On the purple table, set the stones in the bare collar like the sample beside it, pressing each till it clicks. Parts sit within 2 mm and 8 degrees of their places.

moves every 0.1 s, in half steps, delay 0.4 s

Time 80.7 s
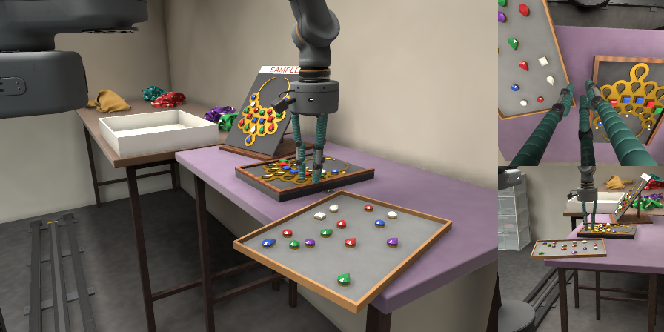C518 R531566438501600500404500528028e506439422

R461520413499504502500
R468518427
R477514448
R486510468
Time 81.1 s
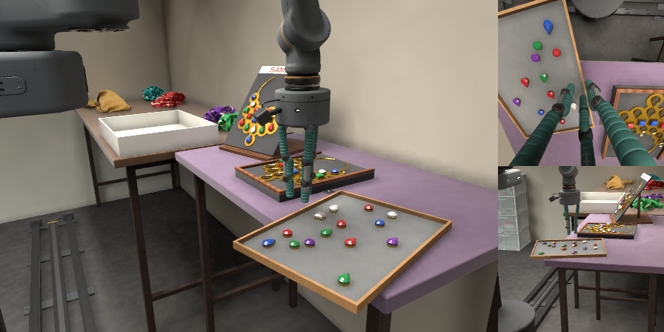C518 R523568419501600501404500529028e507437411

R492506483500502500500
R496502494
hold
hold
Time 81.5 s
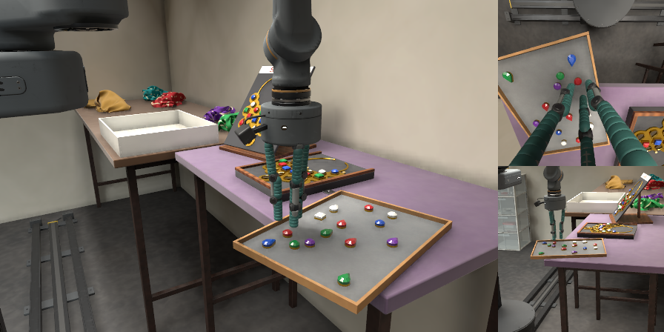C518 R516571402500600500405500531028e508439399

hold
Re512500507
hold
hold
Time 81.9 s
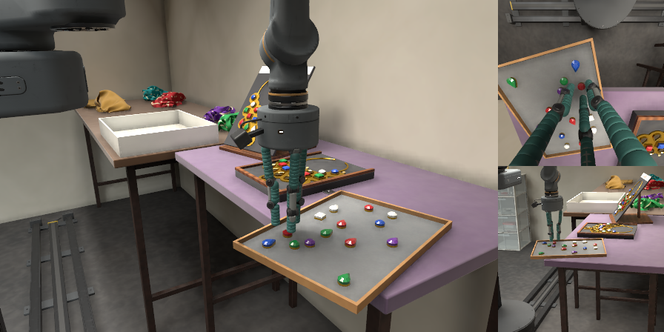C518 R516572400500600500405500532028e508439398

hold
hold
R500510500
R501520503
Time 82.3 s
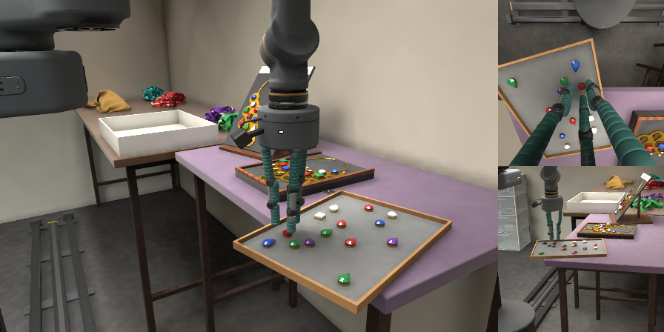C518 R516572401500600500405500532028e510439399

R501520503
R499512502
R500506500
hold
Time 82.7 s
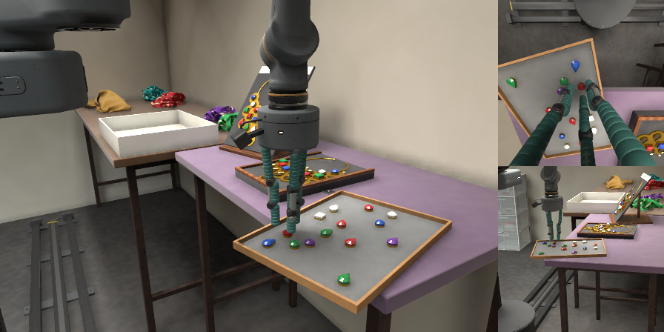C518 R516573401500600500405500532028e510440399

hold
R500500500500500500483
hold
hold
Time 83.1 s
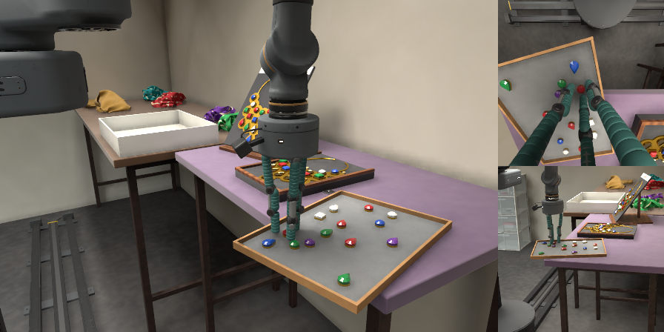C518 R516576401500600500405500532028e512443400

hold
hold
hold
R500500500500500500493
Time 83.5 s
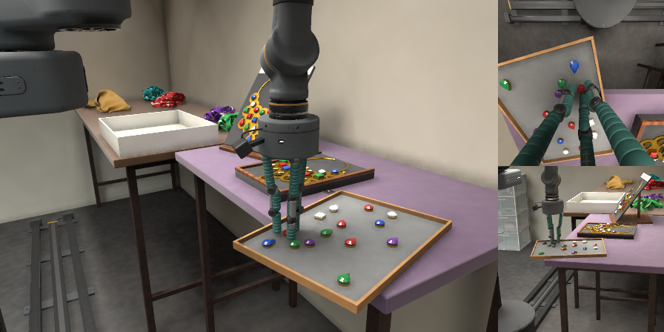C518 R516576401500600500405500532018e512443400

hold
hold
hold
hold
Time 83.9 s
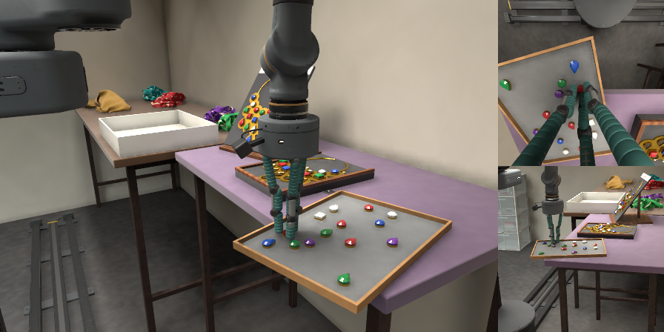C518 R516576401500600500405500532016e512443400

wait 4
R501476503
R501454507
R505448524
R511458544499498502500
R521470568
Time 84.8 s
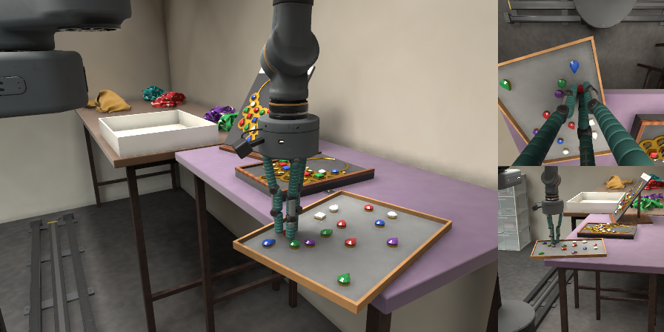C518 R516575401500600500405500532016e511441400

R528482586500498500500
R529492595
R529498595
R527500594500498500500
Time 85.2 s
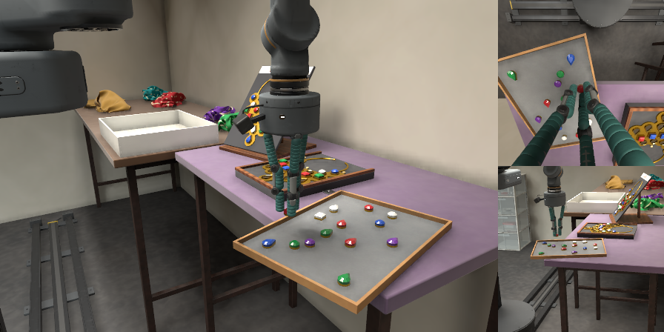C518 R518565408500600500405500531016e506433405

R527500594
R529500595501498498500
R529502595
R529502593501498498500
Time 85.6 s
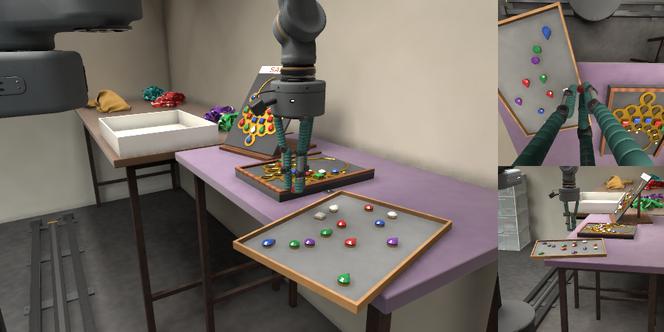C518 R523563425500600500405500531016e505434416

R529500593
R529500595503498499500
R528502593
R522504575501498498500
